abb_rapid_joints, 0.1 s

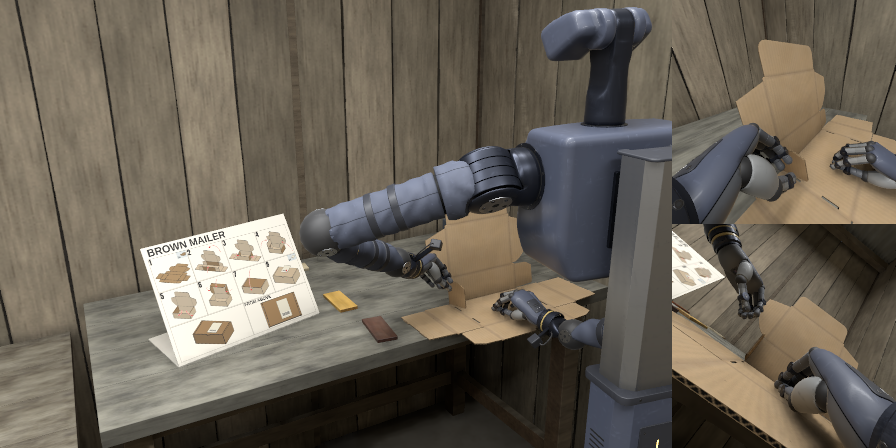R joints -24 -2 -21 90 0 27 -10, 409 -10 807, 80 26 -54, 51 18 84, 0, tips 15 54 120, 22 58 127, 4 55 127, -13 51 121, -28 49 110. L joints 48 66 -90 112 45 0 52, 432 134 900, -3 -64 -77, -89 37 -27, 10, tips 15 -33 125, 21 -59 126, 4 -57 125, -12 -56 122, -27 -59 110. Torso joints 767. Base. Camera -893 744 1522, 93 -22 -30, -24 -97 -4
T_ROB_R: MoveAbsJ [-24.4,-1.7,-21.4,89.8,-0.3,26.6,-10.3], vmax, fine, tool0;
T_ROB_R: g_MoveTo 0.0;
T_ROB_R: Set_thumb [14.7,53.8,120.2];
T_ROB_R: Set_index [22.0,57.8,126.8];
T_ROB_R: Set_middle [3.7,54.7,126.8];
T_ROB_R: Set_ring [-12.8,51.1,121.2];
T_ROB_R: Set_little [-27.9,48.7,109.5];
T_ROB_L: MoveAbsJ [48.2,65.7,-90.1,112.2,45.5,0.4,51.8], vmax, fine, tool0;
T_ROB_L: g_MoveTo 10.3;
T_ROB_L: Set_thumb [15.1,-32.8,124.5];
T_ROB_L: Set_index [20.7,-59.1,125.6];
T_ROB_L: Set_middle [4.0,-57.2,125.4];
T_ROB_L: Set_ring [-12.2,-55.5,122.0];
T_ROB_L: Set_little [-27.3,-59.4,109.6];
Set_torso [767.4];
Set_base [0.0,0.0,0.0];

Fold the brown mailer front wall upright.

T_ROB_R: MoveAbsJ [-23.5,-1.6,-21.4,87.7,-0.1,26.3,-9.8], vmax, fine, tool0;
T_ROB_R: g_MoveTo 0.5;
T_ROB_R: Set_thumb [15.6,48.7,122.3];
T_ROB_R: Set_index [20.4,47.7,123.3];
T_ROB_R: Set_middle [4.4,46.9,124.0];
T_ROB_R: Set_ring [-12.8,50.4,121.0];
T_ROB_L: MoveAbsJ [56.6,64.4,-96.7,114.9,43.3,-3.2,49.5], vmax, fine, tool0;
T_ROB_L: g_MoveTo 0.9;
T_ROB_L: Set_thumb [15.1,-37.8,124.5];
T_ROB_L: Set_index [20.7,-53.1,125.6];
T_ROB_L: Set_middle [4.0,-52.2,125.4];
T_ROB_L: Set_ring [-12.2,-50.5,122.0];
T_ROB_L: Set_little [-27.3,-53.4,109.6];
Set_torso [766.5];
Set_base [0.1,0.0,0.0];
